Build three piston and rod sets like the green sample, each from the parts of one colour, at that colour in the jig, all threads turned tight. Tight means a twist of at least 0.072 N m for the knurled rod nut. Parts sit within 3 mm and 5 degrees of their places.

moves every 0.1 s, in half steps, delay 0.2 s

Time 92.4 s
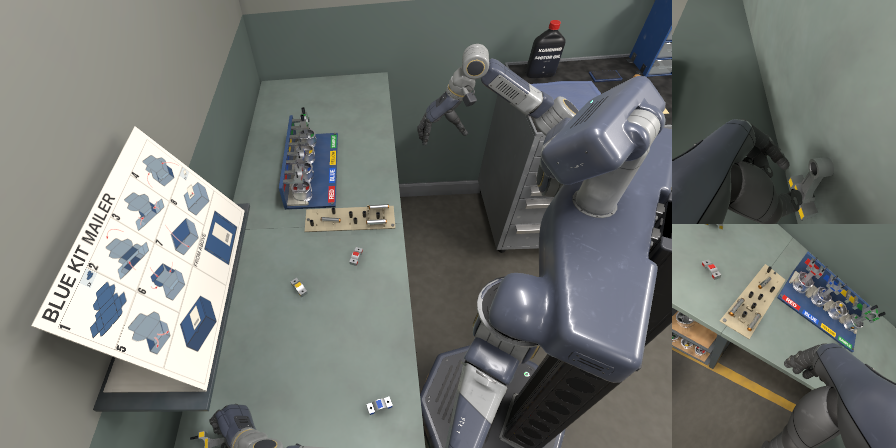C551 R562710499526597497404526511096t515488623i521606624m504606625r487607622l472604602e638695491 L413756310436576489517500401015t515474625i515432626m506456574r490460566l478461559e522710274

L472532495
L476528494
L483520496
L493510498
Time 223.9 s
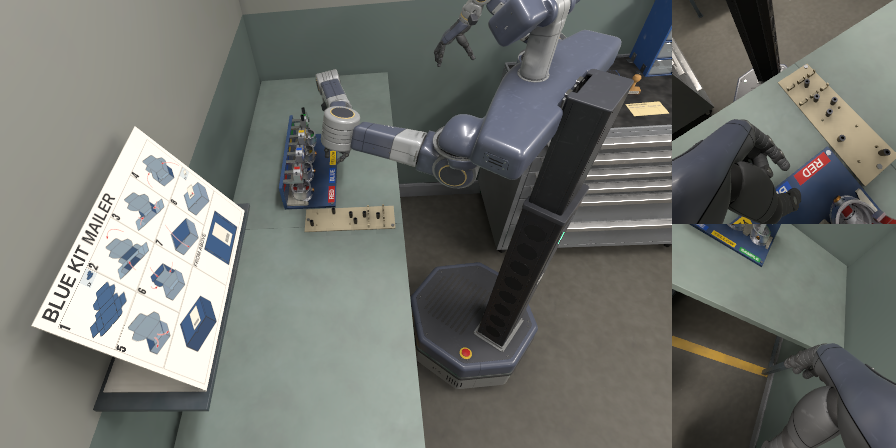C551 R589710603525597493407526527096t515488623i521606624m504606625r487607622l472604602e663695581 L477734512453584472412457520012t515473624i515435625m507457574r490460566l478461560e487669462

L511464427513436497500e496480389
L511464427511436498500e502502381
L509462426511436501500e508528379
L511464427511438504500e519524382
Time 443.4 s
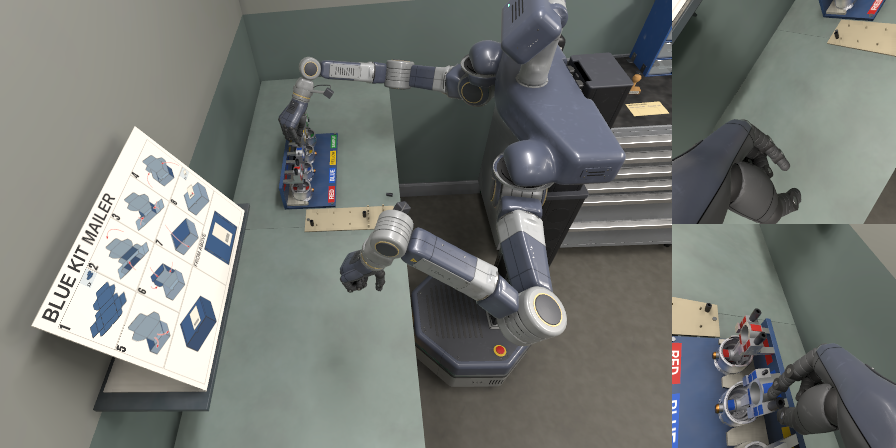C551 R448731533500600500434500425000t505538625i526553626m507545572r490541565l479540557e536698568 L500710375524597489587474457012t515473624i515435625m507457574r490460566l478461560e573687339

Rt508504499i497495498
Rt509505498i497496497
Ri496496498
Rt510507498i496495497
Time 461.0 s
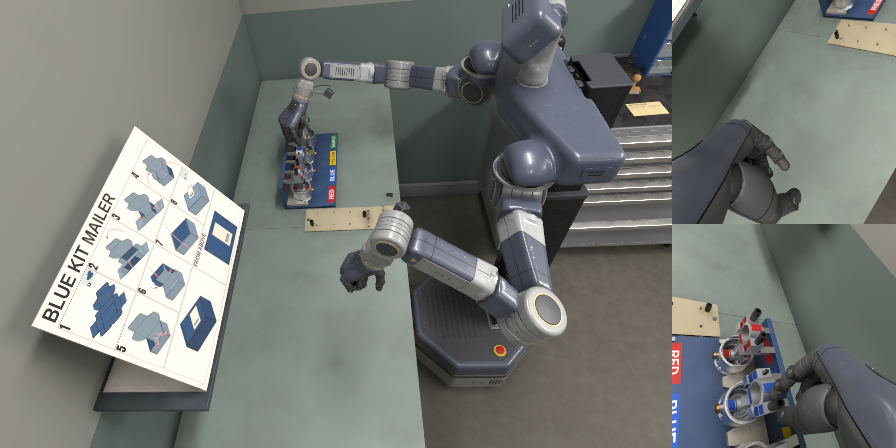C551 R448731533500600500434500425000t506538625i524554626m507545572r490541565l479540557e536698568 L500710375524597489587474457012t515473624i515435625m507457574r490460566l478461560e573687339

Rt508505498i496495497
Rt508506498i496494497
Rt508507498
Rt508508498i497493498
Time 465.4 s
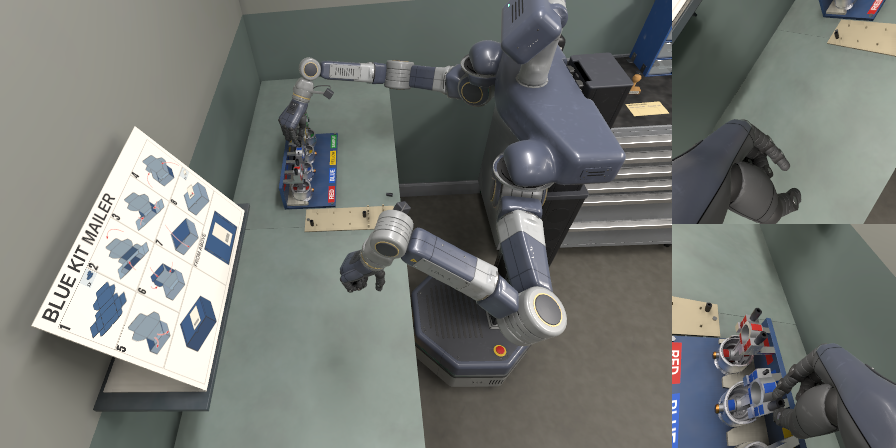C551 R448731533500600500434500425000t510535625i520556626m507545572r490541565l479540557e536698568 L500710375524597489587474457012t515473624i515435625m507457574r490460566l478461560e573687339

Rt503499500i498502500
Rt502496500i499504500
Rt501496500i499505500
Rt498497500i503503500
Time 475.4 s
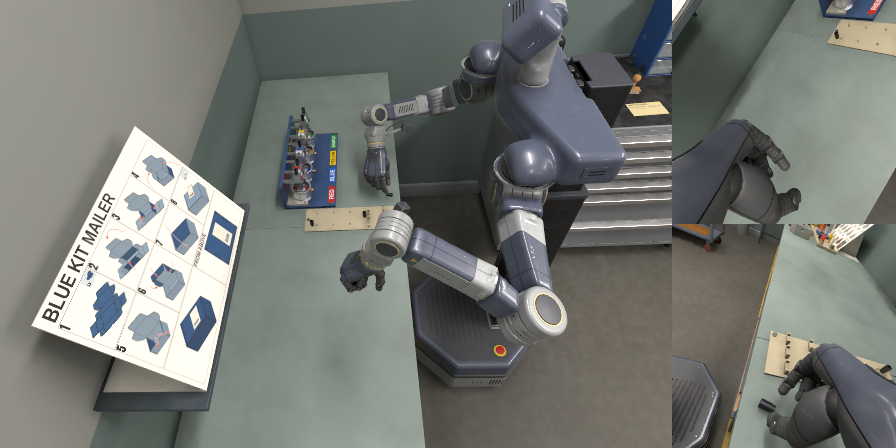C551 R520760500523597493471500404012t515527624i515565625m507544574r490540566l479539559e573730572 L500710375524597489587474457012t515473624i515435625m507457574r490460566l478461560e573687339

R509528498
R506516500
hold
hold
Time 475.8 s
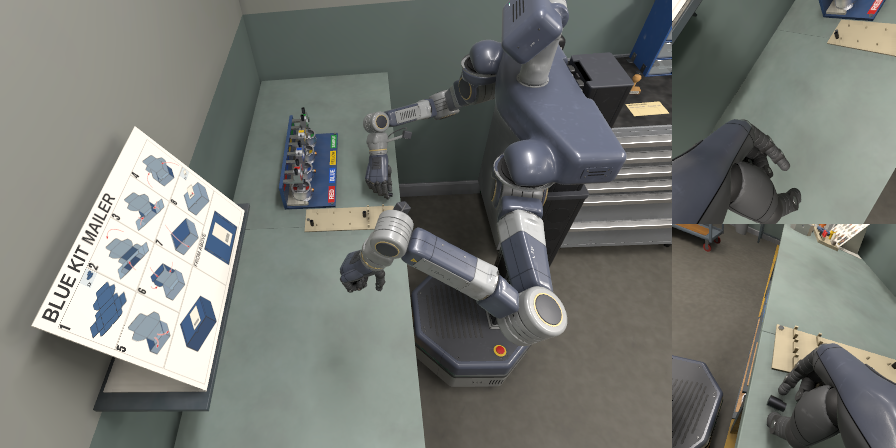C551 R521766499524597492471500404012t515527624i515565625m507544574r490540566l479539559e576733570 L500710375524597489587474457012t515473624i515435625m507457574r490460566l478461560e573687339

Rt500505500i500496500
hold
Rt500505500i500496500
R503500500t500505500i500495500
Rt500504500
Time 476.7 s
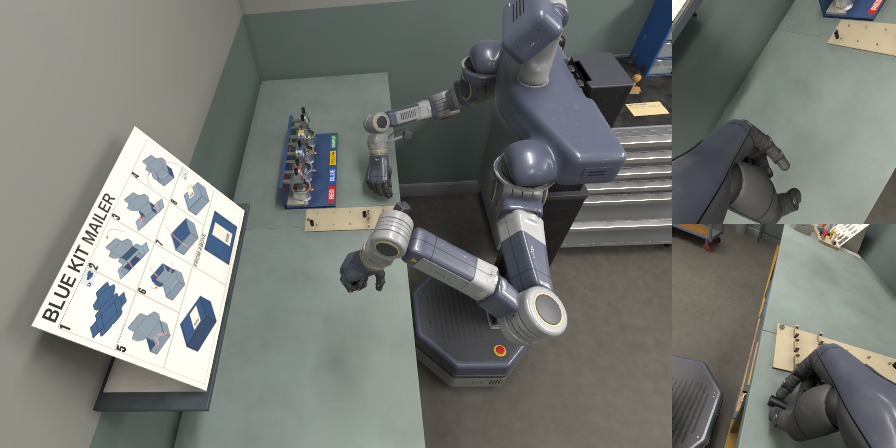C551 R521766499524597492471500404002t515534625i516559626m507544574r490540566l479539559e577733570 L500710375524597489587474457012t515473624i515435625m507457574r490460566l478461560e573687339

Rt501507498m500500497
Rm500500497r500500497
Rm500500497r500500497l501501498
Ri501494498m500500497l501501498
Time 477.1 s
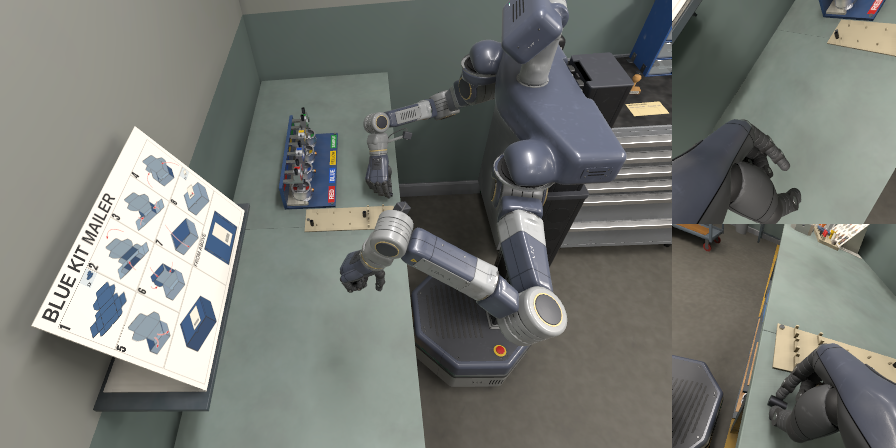C551 R521766499524597492471500404001t515535624i516558625m507544571r490540563l478539557e577733570 L500710375524597489587474457012t515473624i515435625m507457574r490460566l478461560e573687339

R501496502
R503478500t500506499m500500498r500501498l500500498
R500458503
R490448516500504500500
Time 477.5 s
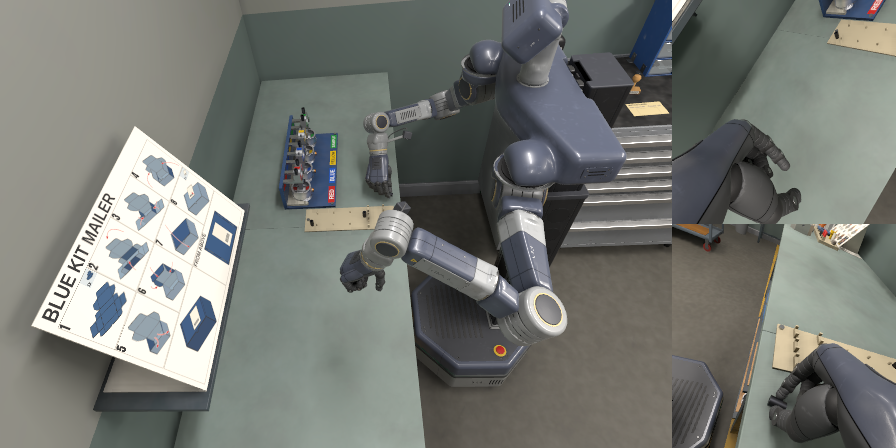C551 R521766499524597492471500404001t515535624i516558625m507544568r490540560l479540555e577733570 L500710375524597489587474457012t515473624i515435625m507457574r490460566l478461560e573687339

R478450533500508500500
R462474554500510500500
R454502566499512498500e498482515
R469526546499510498500
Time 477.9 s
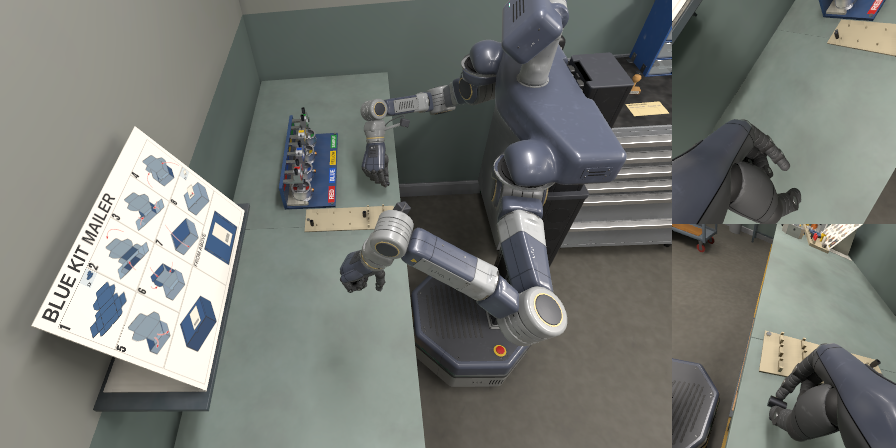C551 R519756502524597492468500405001t515535625i516558625m507544567r490541559l479540553e574730573 L500710375524597489587474457012t515473624i515435625m507457574r490460566l478461560e573687339

R489540518
R500528503
hold
R503500500
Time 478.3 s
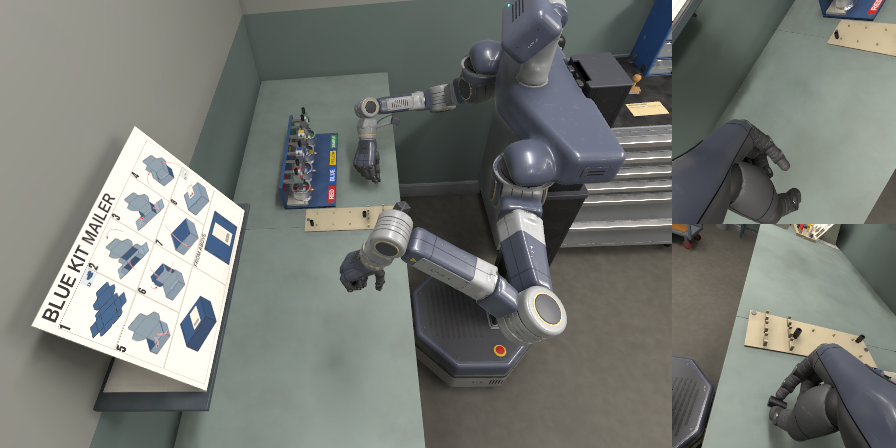C551 R512762512524596490462500408001t515535625i516558625m507544567r490541559l479540553e575729574 L500710375524597489587474457012t515473624i515435625m507457574r490460566l478461560e573687339

hold
R503502500
R501510502500502500500
R501518502502504499500
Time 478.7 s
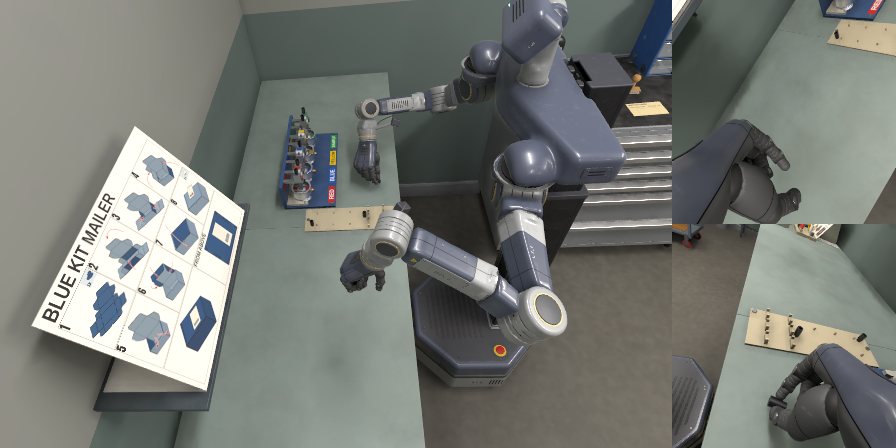C551 R512762512524597490462500408001t515535625i516558625m507544567r490541559l479540553e575729573 L500710375524597489587474457012t515473624i515435625m507457574r490460566l478461560e573687339

R501520502502504499500
R500518500t502506498i501495499r499501500
hold
R503502500
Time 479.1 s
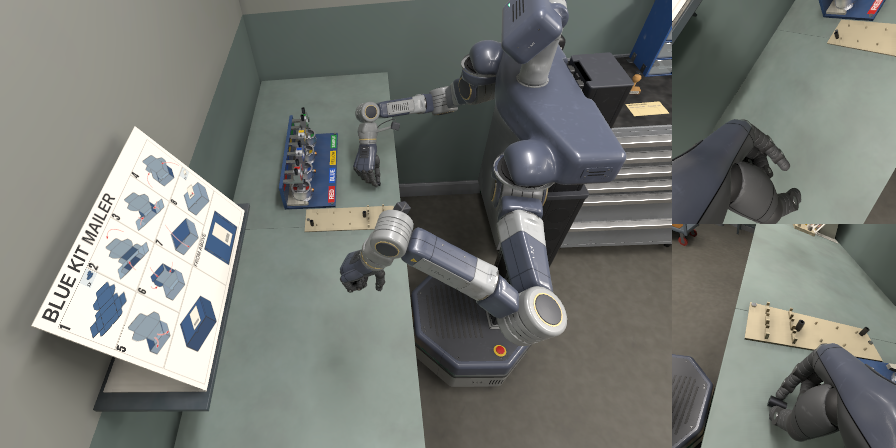C551 R512766512525596490460501408001t515535625i516558625m507544567r490541559l479540553e576730572 L500710375524597489587474457012t515473624i515435625m507457574r490460566l478461560e573687339

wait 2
Rt500504499i500496499
Rt500501500i500499500
Rt500499500i500501500
Rt500498500i500502500
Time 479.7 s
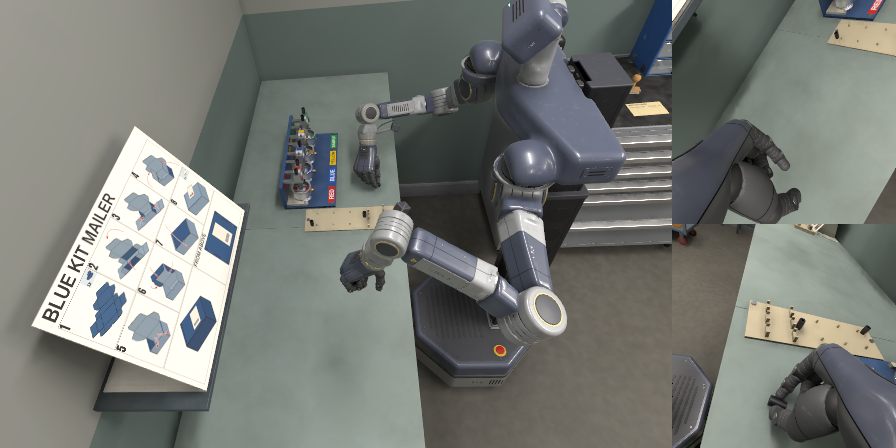C551 R512766512525596490460501408002t515534625i516559626m507544567r490542559l479540553e576731572 L500710375524597489587474457012t515473624i515435625m507457574r490460566l478461560e573687339

Rt501497500i500503500
Rt501496500i500504500
Rt500492500i499508500m500499503r500499503l500500502
Rt500492500i499509500m500499505r500498503
Rt499493499i498508499m499500505r500498504
Rt500497500m499499503r500499503l500500502
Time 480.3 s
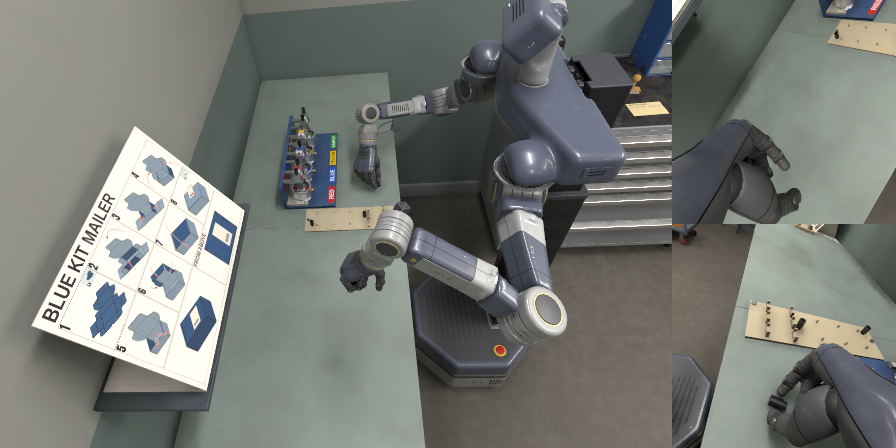C551 R512767512525596490460501408011t516528624i516564626m507544568r490541560l478540554e576731572 L500710375524597489587474457012t515473624i515435625m507457574r490460566l478461560e573687339

Rt500501500m500500502
Rt500503500i500498500m500500502r500500502
Rt501510498i502492499m500501501r500501501l501499502
Rt501521494i503481495m500500498r500501499l501499500
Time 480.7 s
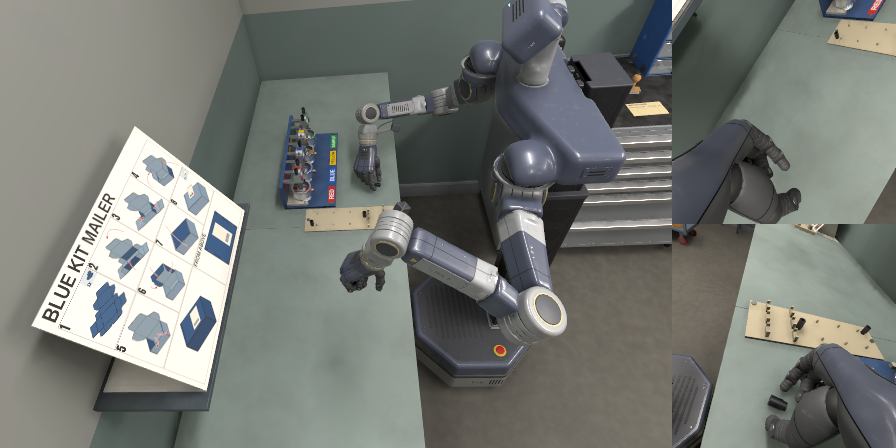C551 R512767512525596490460501408018t515524624i514571625m506543573r490540564l478540557e576731572 L500710375524597489587474457012t515473624i515435625m507457574r490460566l478461560e573687339

Rt503529489i505472489m500500497r500500497l501500498
R501496502t499494502i499504502m500500501r500500502l500500502
R497480503t499495502i498503502m500500502r500500502l500500502
R493464504t500495502m500500501r500501501l500500501
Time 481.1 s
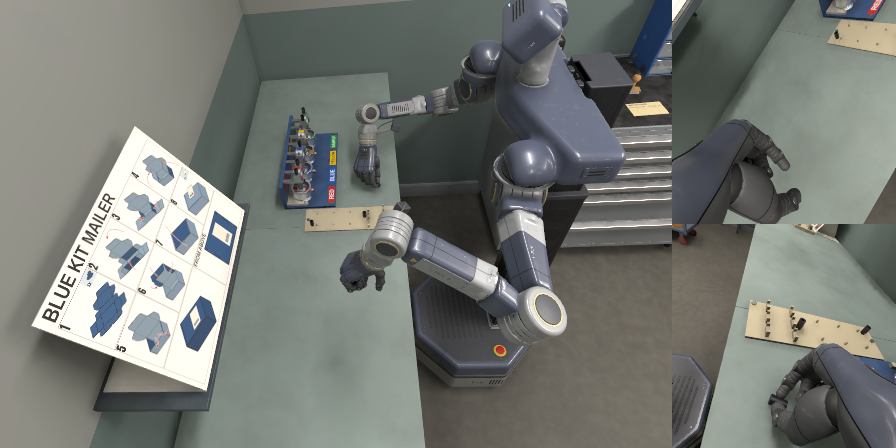C551 R512766512525596490460501408000t516539621i519557622m506543571r490540563l479540556e576731572 L500710375524597489587474457012t515473624i515435625m507457574r490460566l478461560e573687339

R491456505t499494501i498504501m500500501r500500501l500500501
R491458505t500495501i499504501
R495474504
hold
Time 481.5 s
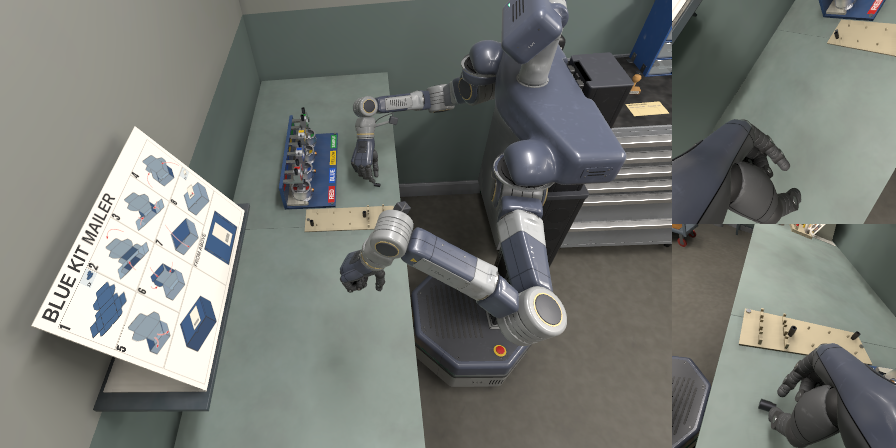C551 R510759513524596490460501408007t515531623i515563625m506543573r490540565l478539559e574729574 L500710375524597489587474457012t515473624i515435625m507457574r490460566l478461560e573687339

hold
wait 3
B499500497
B497499487
B494499472
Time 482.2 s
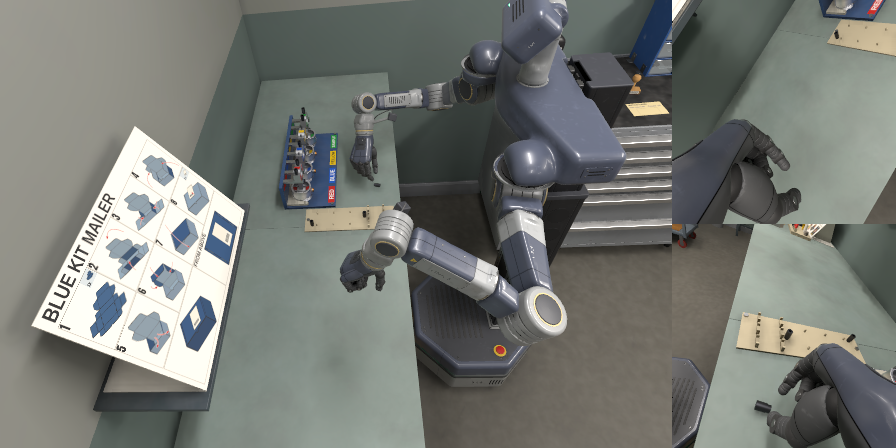C551 R509757513525596490460501408011t515528624i515565625m506543574r490540566l478539559e572727574 L500710375524597489587474457012t515473624i515435625m507457574r490460566l478461560e573687339

B490498458
B488497446
B486497437
B484497431
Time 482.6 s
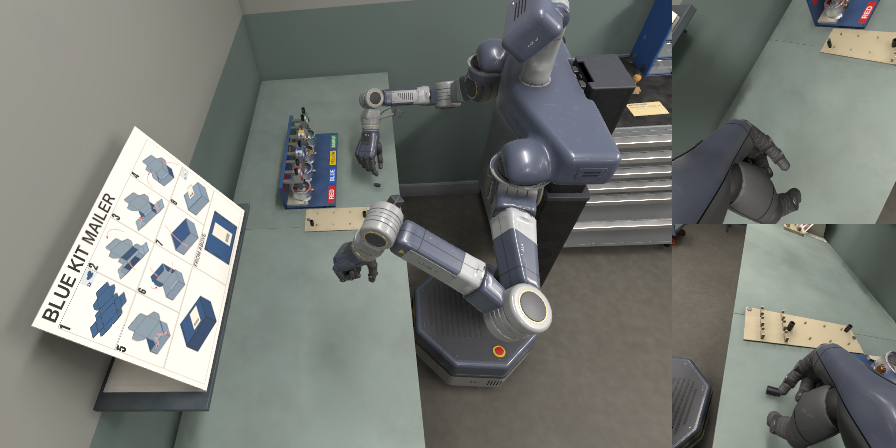C551 R516757520524596488453501412011t515528624i515565625m506543574r490540566l478539559e583727577 L496710384523597487583474451012t515473624i515435625m507457574r490460566l478461560e566687343

R502500499 B483497429
B484497429
B485498432
B486498438
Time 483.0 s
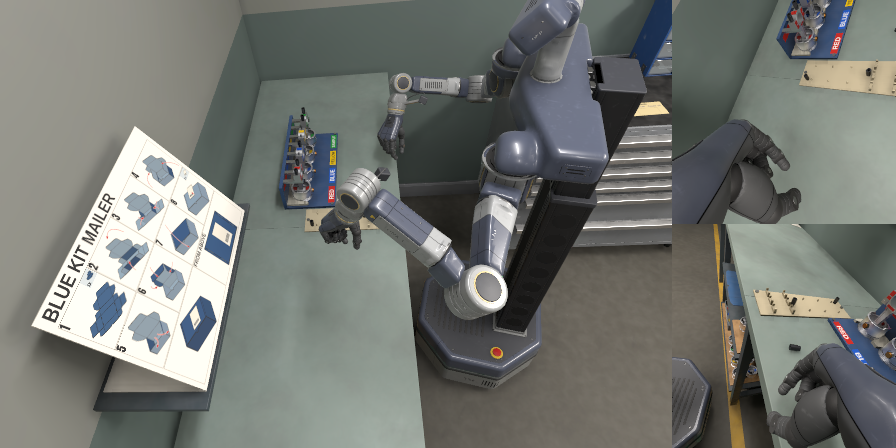C551 R536757539521596483436501423011t515528624i515565625m506543574r490540566l478539559e613727580 L489710410519597483571474435012t515473624i515435625m507457574r490460566l478461560e549687355

B488498448
B491498460
B494499473
B497499488
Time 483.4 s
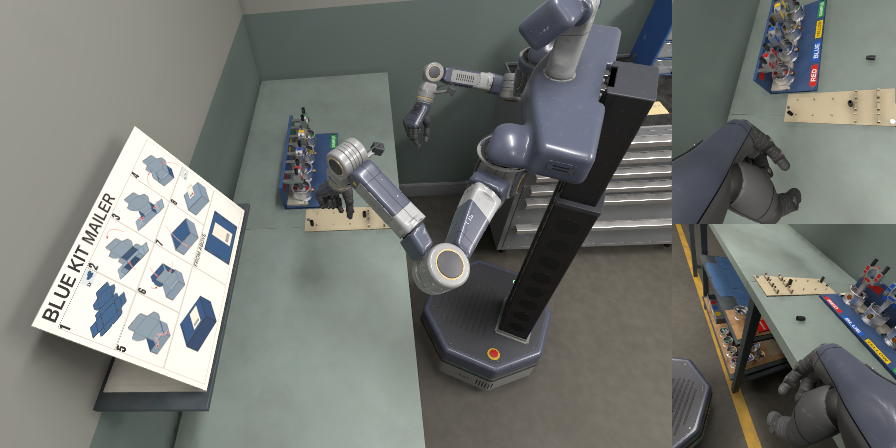C551 R558757552517596480422501437011t515528624i515565625m506543574r490540566l478539559e641727578 L487710434516597479558474423012t515473624i515435625m507457574r490460566l478461560e535687369

hold
hold
hold
hold
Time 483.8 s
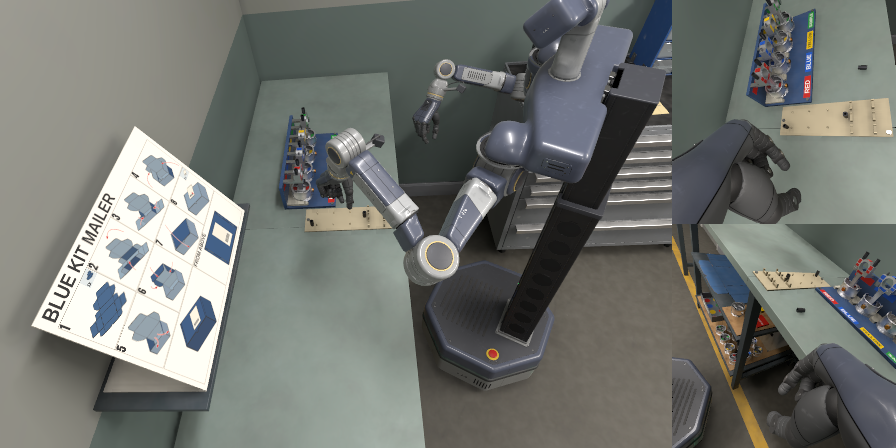C551 R564757555516596479419501441011t515528624i515565625m506543574r490540566l478539559e648727576 L487710440515597478554474420012t515473624i515435625m507457574r490460566l478461560e532687373

hold
R483500478509494513500
R462502453520486525500
R452502439525482531500
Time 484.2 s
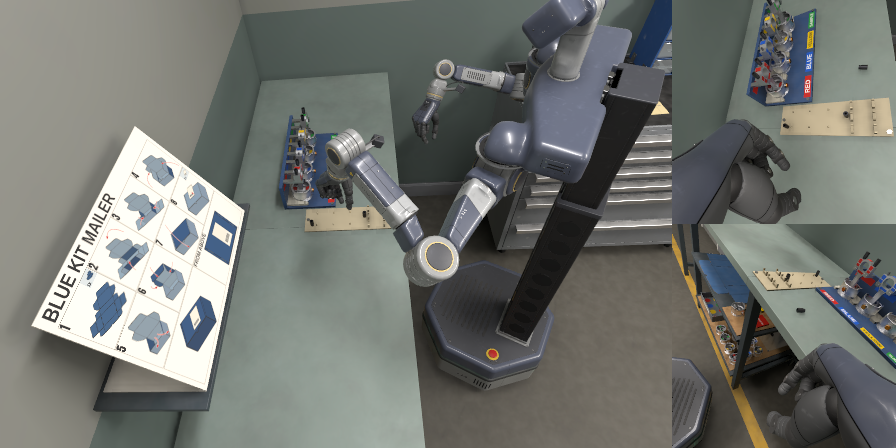C551 R563757554516596479420501441011t515528624i515565625m506543574r490540566l478539559e648727576 L487710440515597479554474420012t515473624i515435625m507457574r490460566l478461560e532687372

R446502435526482536500
R445502434527480537500e474514491
R446504433527480537500e471512491
R446504433527480537500
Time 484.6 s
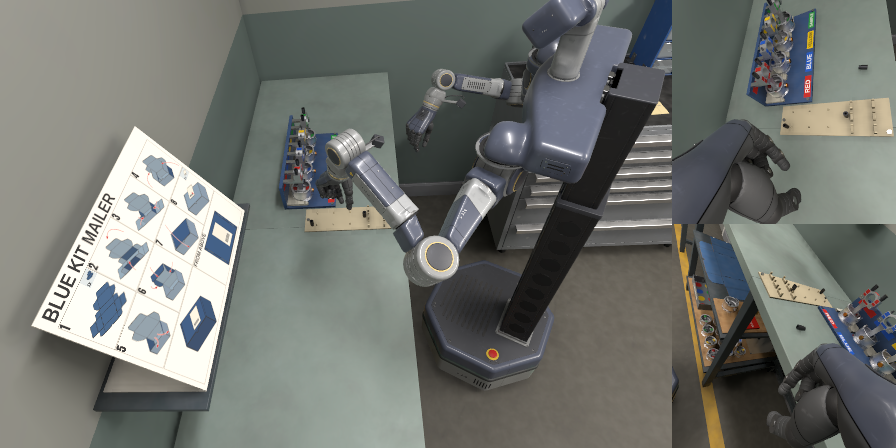C551 R552758543496600497428495431011t515528624i515565625m506543574r490540566l478539559e644731574 L487710440515597479554474420012t515473624i515435625m507457574r490460566l478461560e532687373

R446504433529480539500
R446506435529480539500
R446506435527480537500
R446506435527480537500
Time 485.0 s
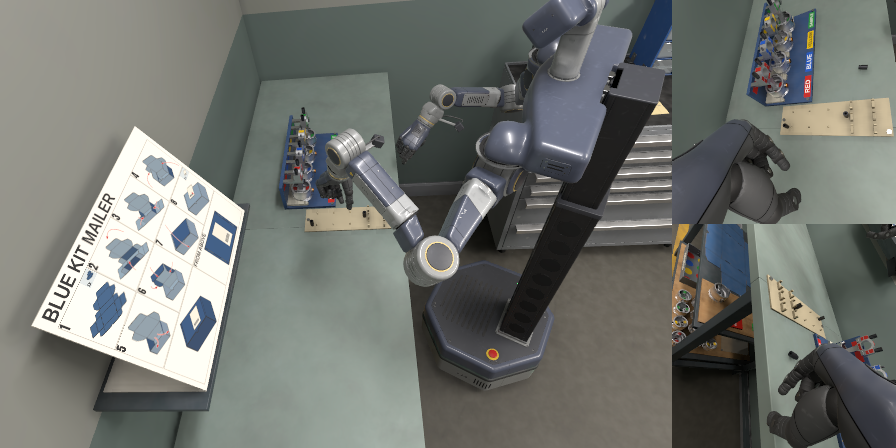C551 R540759531471595513440493421011t515528624i515565625m506543574r490540566l478539559e637734571 L487710440515597478554474420012t515473624i515435625m507457574r490460566l478461560e532687373

R448508437527480537500
R451508444525482534500
R459506453521486530500
R476504473513492518500
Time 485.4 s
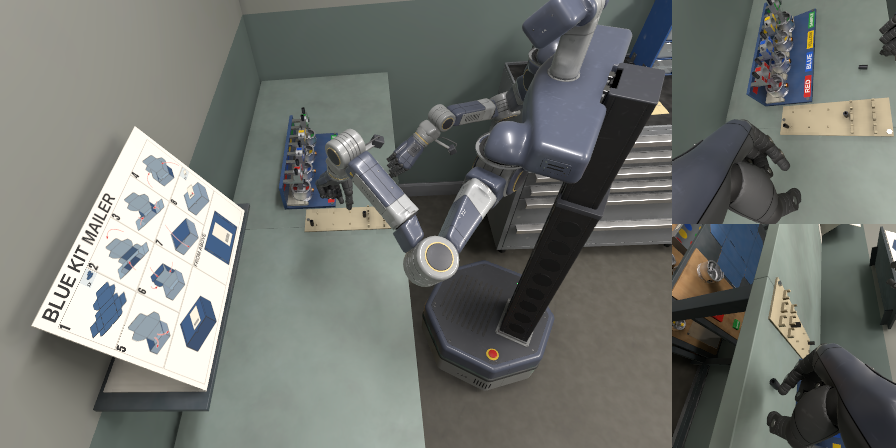C551 R525759516441576526456497410011t515528624i515565625m506543574r490540566l478539559e628739566 L487710440515597479554474420012t515473624i515435625m507457574r490460566l478461560e532687373

hold
hold
hold
hold
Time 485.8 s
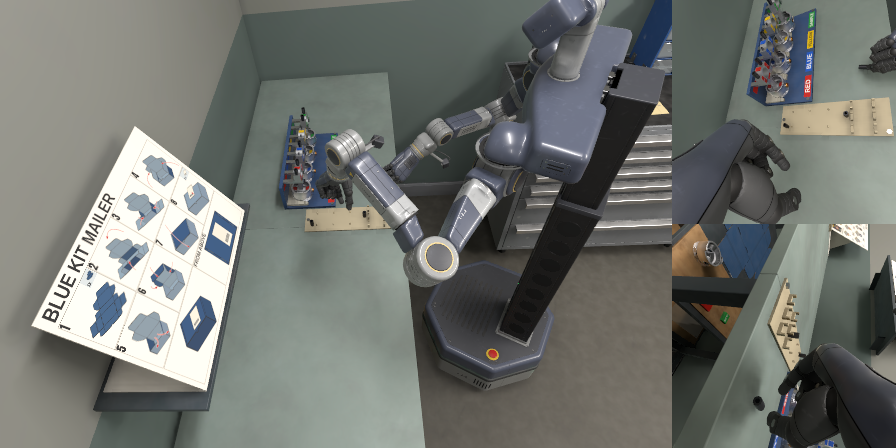C551 R518760509429564529463501407011t515528624i515565625m506543574r490540566l478539559e625741562 L487710439515597479554474420012t515473624i515435625m507457574r490460566l478461560e532687373

hold
R495514504500488503500
R488530508500478503500
R485534513500484500500
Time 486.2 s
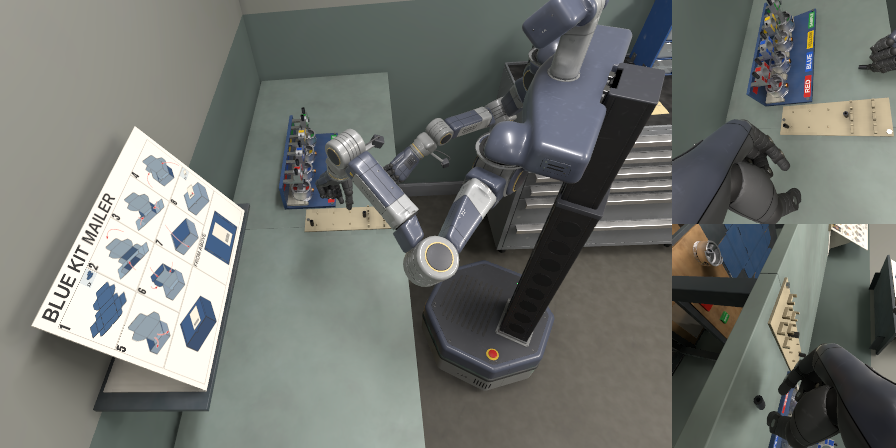C551 R518760509429564528464500407011t515528624i515565625m506543574r490540566l478539559e625741562 L487710440515597479554474420012t515473624i515435625m507457574r490460566l478461560e532687373

R485528510
R493516504
hold
hold
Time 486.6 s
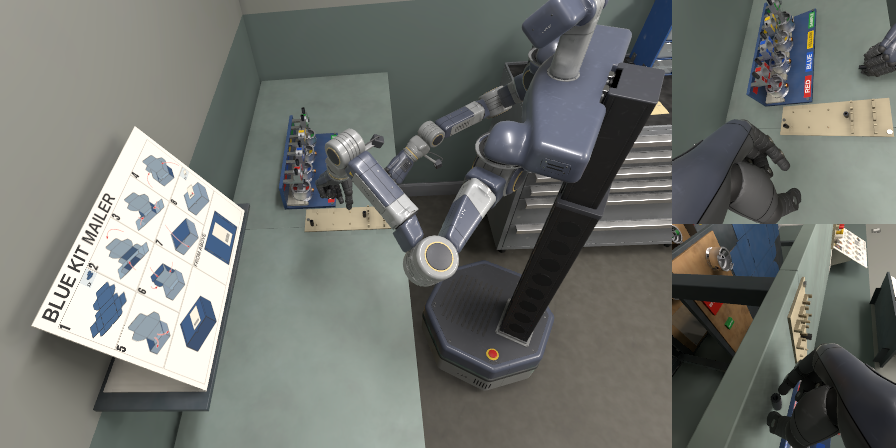C551 R515767511426564521473500404011t515528624i515565625m506543574r490540566l478539559e621734569 L486710440515597479554474420012t515473624i515435625m507457574r490460566l478461560e532687373

hold
Rt500504500i500496500
hold
Rt500504500i501495500
Rt500504500i501495500
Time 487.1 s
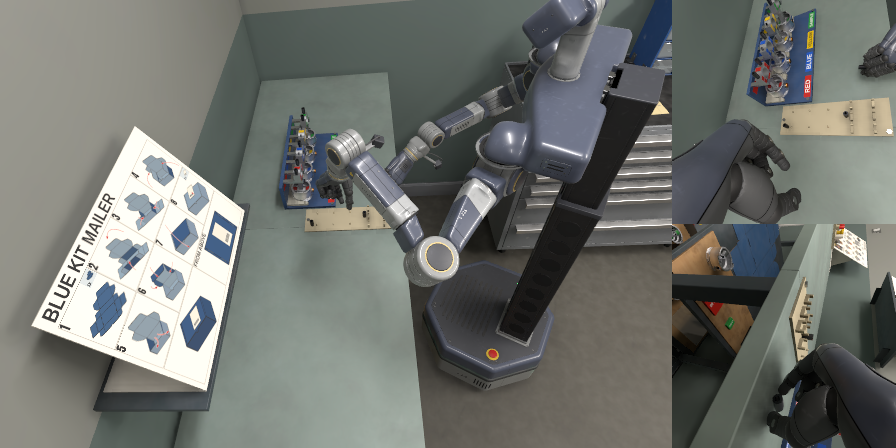C551 R515767511426564521473500404011t515528624i515565625m506543574r490540566l478539559e621734569 L487710440515597479554474420012t515473624i515435625m507457574r490460566l478461560e532687372

Ri501495500
Rt500503500i501495500
Rt500500499i500498499
Rt501504499i501494498m500500499r500500498l501500499
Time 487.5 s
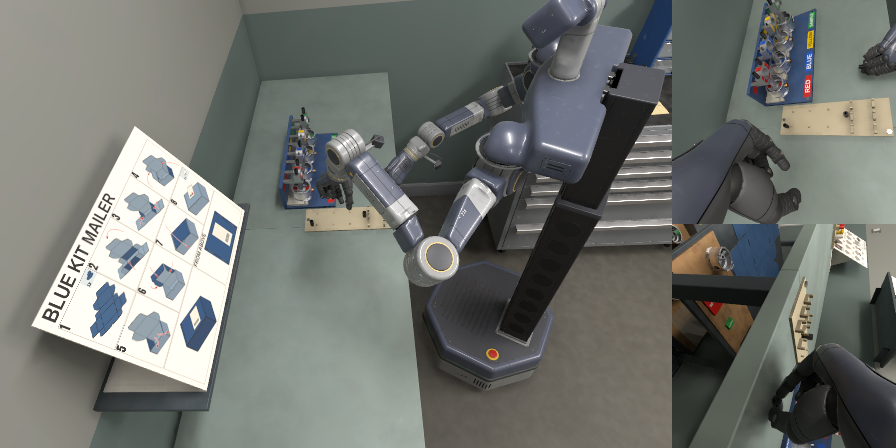C551 R515767511426564521473500404003t515533624i516560626m506543574r490540566l478539559e621734569 L487710439515597479554474420012t515473624i515435625m507457574r490460566l478461560e532687372

Rt501505499m500500497r500500497l501500497
Rt500505499i500496499
Rt500504499m500500497r500500497
Rm500500497l500501498
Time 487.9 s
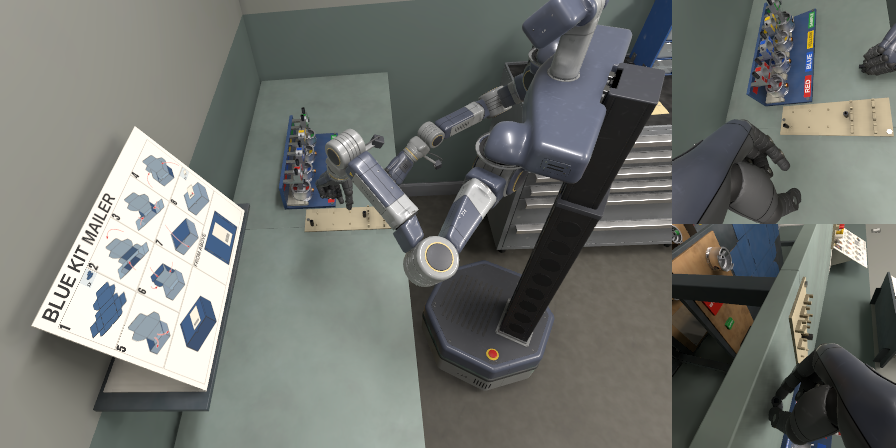C551 R515767511426564521473500404002t515534624i516558625m506543573r490540565l479539558e621734569 L487710440515597479554474420012t515473624i515435625m507457574r490460566l478461560e532687372

Rr500501498
R502496499m500500498
R503478500
R501458502496502495500
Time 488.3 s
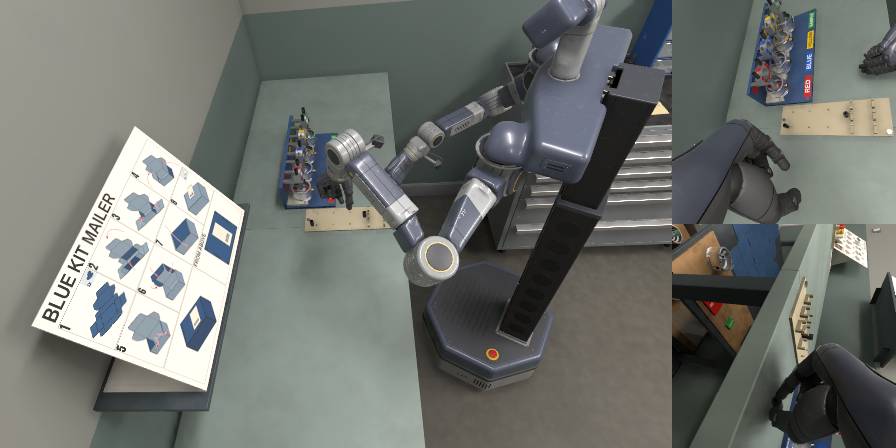C551 R515767511426564521473500404002t515534624i516558626m507544569r490540561l479540555e621734569 L487710440515597479554474420012t515473624i515435625m507457574r490460566l478461560e532687372

R497460503484512479500
R494470502471520461500
R494478502465524454500
R493482504465524454500
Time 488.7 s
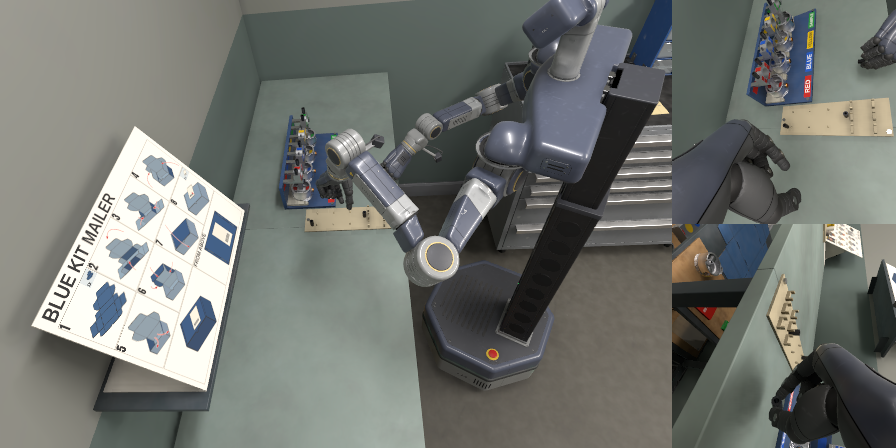C551 R514761511435573520467496406002t515534624i516558626m507544568r490541561l479540555e618732571 L487710440515597479554474420012t515473624i515435625m507457574r490460566l478461560e532687372

R491484505465524454500
R491484505464526452500
R492486507465526451500e456474498
R492488507466524452500e460474497
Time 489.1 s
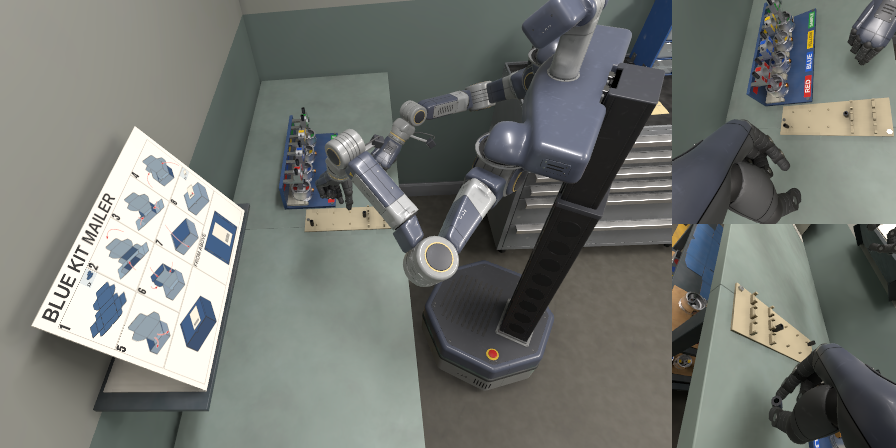C551 R513758511468595505447487416002t515534624i516558626m507544568r490541561l479540555e608728571 L487710440515597479554474420012t515473624i515435625m507457574r490460566l478461560e532687372

R492488507465524454500e465480493
R492488507465524454500
R492490509465524454500
R494492508465524454500
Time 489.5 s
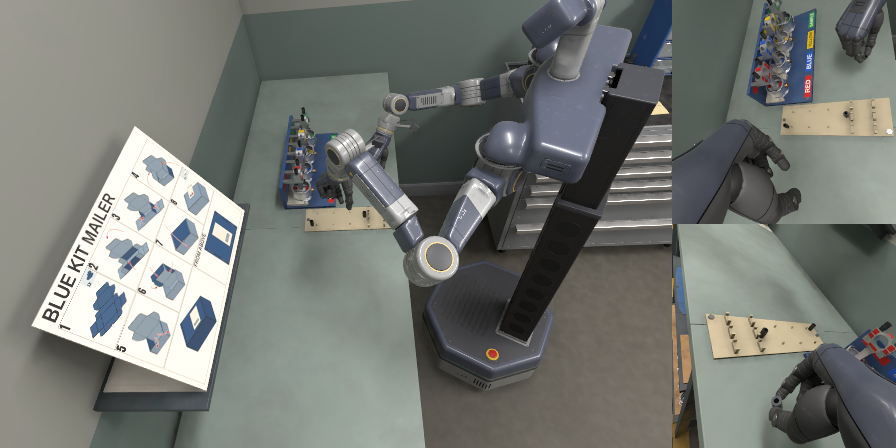C551 R513756511504598481428490432002t515534624i516558626m507544568r490541561l479540555e599723570 L487710440515597479554474420012t515473624i515435625m507457574r490460566l478461560e532687372

R494498508466524452500
R495508507469524455500
R498530504478516472500
R501546502491506489500
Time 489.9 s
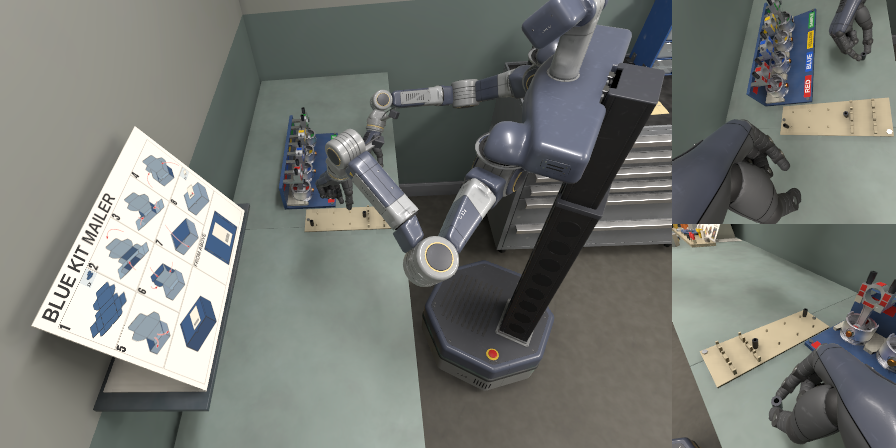C551 R512754512531583454415502447002t515534624i516558626m507544568r490541561l479540555e593721566 L487710440515597479554474420012t515473624i515435625m507457574r490460566l478461560e532687372

R503532500
hold
hold
hold
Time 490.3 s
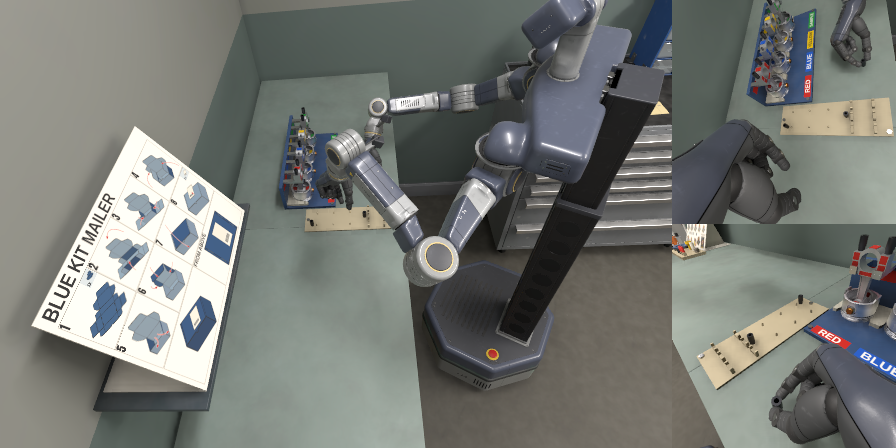C551 R511761512536576446413507451002t515534624i516558626m507544568r490541561l479540555e592724563 L487710440515597479554474420012t515473624i515435625m507457574r490460566l478461560e532687372

R503510503498498501500e494496500
R504520502498496501500
R504522502498496501500
R503516500
R503508500
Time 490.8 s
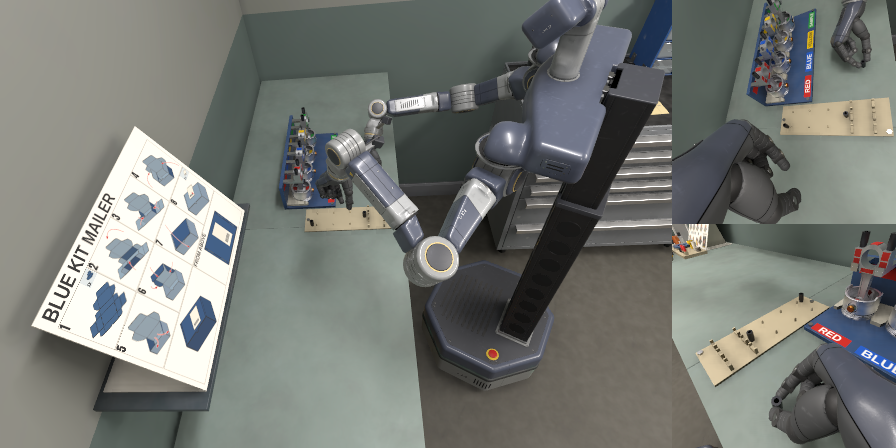C551 R511763512536576446414506450002t515534624i516558626m507544568r490541561l479540555e592723563 L487710440515597479554474420012t515473624i515435625m507457574r490460566l478461560e532687372

hold
hold
Rt500502499i500498499
Rt500501500i500500501
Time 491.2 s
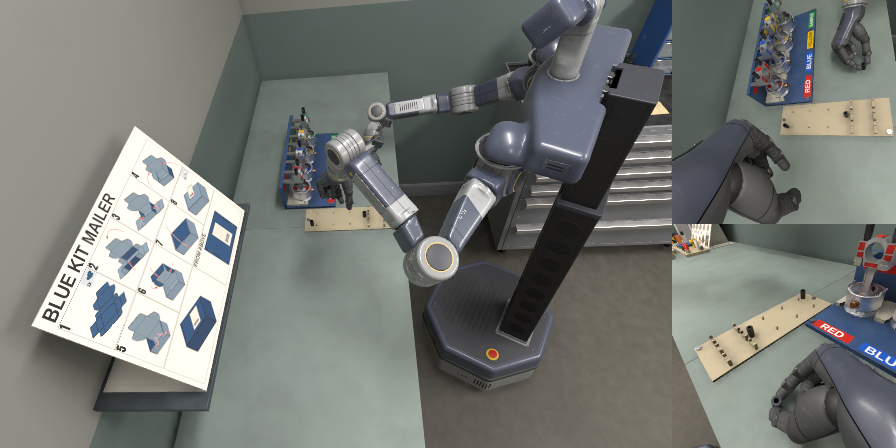C551 R511765512536576446414505449002t515534624i516558626m507544568r490541561l479540555e591724562 L487710440515597479554474420012t515473624i515435625m507457574r490460566l478461560e532687372

Rt500499500i500502500
Rt500497500i500503500
Rt500496500i499504499
Rt500493500i499508500m500500502r500500501l500500501
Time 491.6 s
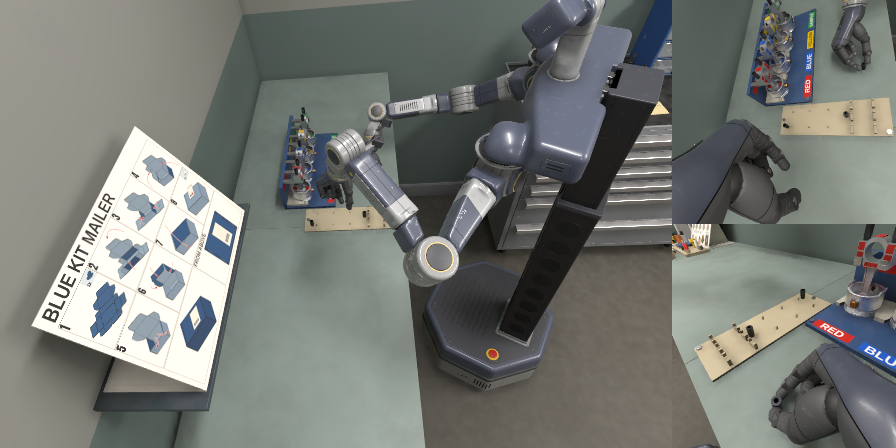C551 R511765512536576446414505449003t515533624i516559626m507544568r490541561l479540555e591724562 L487710440515597479554474420012t515473624i515435625m507457574r490460566l478461560e532687372

Rt500496500r500500502l500500502
Rm500500502r500499503
Rm500500502r500500502l500500502
Rm500500502r500500502
